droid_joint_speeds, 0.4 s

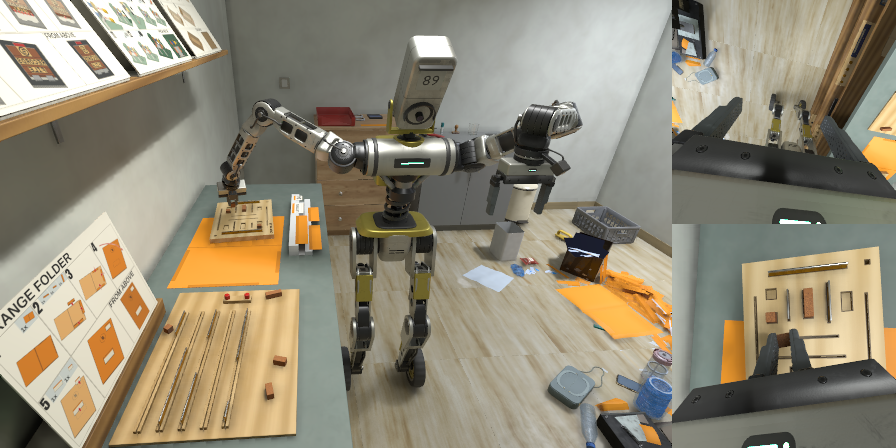R joints 39 127 -133 85 -65 28 107, -230 -660 932, -48 -14 -87, -27 96 -1, 17. L joints 130 30 -110 81 -56 97 -133, 464 156 1226, 0 0 -100, 0 -100 0, 110. Torso joints 466. Base. Camera 1208 -337 1603, -87 7 -48, 8 100 2

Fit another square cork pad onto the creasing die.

[1.30, 0.07, -0.52, -1.28, 0.03, 0.71, -0.64, 1.00, 0.01, 0.00, 0.00, -0.01, 0.00, 0.01, 0.00, 0.00, -0.004, 0.000, 0.000, 0.000]
